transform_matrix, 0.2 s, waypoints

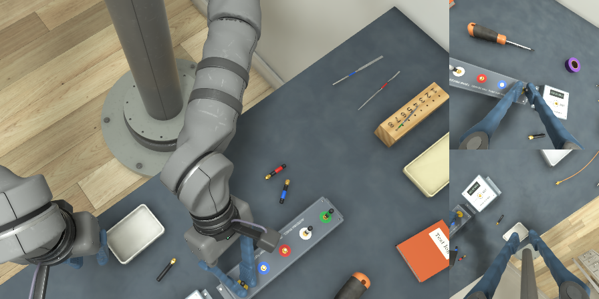R 620 -305 156, 0 0 -100, -34 -94 0, 22. L 764 -114 70, 57 -1 -82, 28 -94 20, 7. Camera 801 -167 821, -33 18 -93, 48 88 0
right matrix: 0.939 -0.344 0.002 0.620 -0.344 -0.939 0.001 -0.305 0.002 -0.001 -1.000 0.156; gripper: 0.022
left matrix: 0.775 0.280 0.566 0.764 0.344 -0.939 -0.007 -0.114 0.530 0.200 -0.824 0.070; gripper: 0.007

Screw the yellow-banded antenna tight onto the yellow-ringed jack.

right gripper: 0.021
left matrix: 0.855 -0.135 0.501 0.765 -0.083 -0.989 -0.125 -0.115 0.512 0.065 -0.857 0.070; gripper: 0.000
